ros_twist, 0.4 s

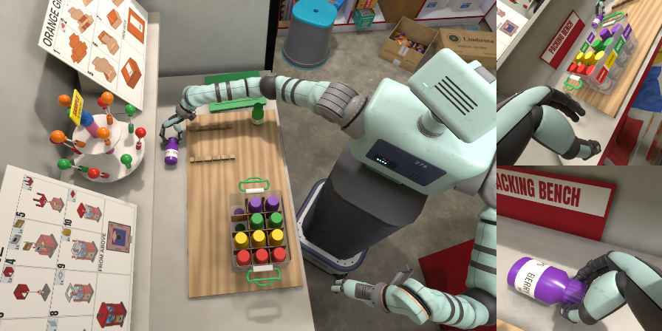R 295 -740 27, 48 31 -82, 55 -84 0, 31, tips 12 17 104, 17 61 105, 4 61 105. L 467 29 195, 0 0 -100, -31 95 0, 40, tips 12 -13 105, 18 -65 106, 3 -66 105. Base. Camera 680 -164 1109, -38 -22 -90, -54 84 1

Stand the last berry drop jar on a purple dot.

right_twist: {linear: {x: 0.016, y: 0.012, z: 0.043}, angular: {x: -0.27, y: 0.42, z: 0.02}}
right_gripper: {position: 0.017}
right_thumb: {thumb_x: 0.000, thumb_y: 0.000, thumb_z: 0.000}
right_index: {index_x: 0.000, index_y: 0.000, index_z: 0.000}
right_middle: {middle_x: 0.000, middle_y: 0.000, middle_z: 0.000}
left_twist: {linear: {x: 0.000, y: 0.000, z: 0.000}, angular: {x: 0.00, y: 0.00, z: 0.00}}
left_gripper: {position: 0.040}
left_thumb: {thumb_x: 0.000, thumb_y: 0.000, thumb_z: 0.000}
left_index: {index_x: 0.000, index_y: 0.000, index_z: 0.000}
left_middle: {middle_x: 0.000, middle_y: 0.000, middle_z: 0.000}
cmd_vel: {linear: {x: 0.000, y: 0.000}, angular: {z: 0.000}}
